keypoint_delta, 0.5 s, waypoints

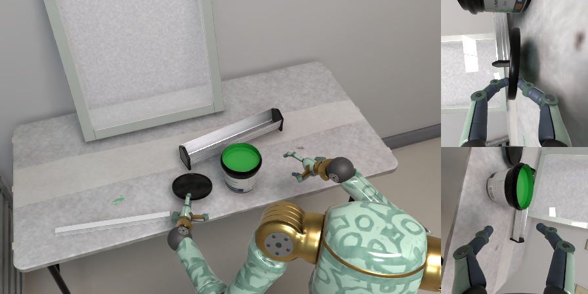R 171 1010 876, -63 53 57, -40 -85 35, 52, tips 0 -32 97, 0 32 97. L -122 1130 852, 9 27 96, -3 96 -27, 6, tips 0 7 95, 0 -10 96. Camera 1919, -2 73 69, 100 3 0

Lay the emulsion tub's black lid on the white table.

R500500500498496501502504498t500500500i500500500 L500502501499528486500541488t500485491i500523487
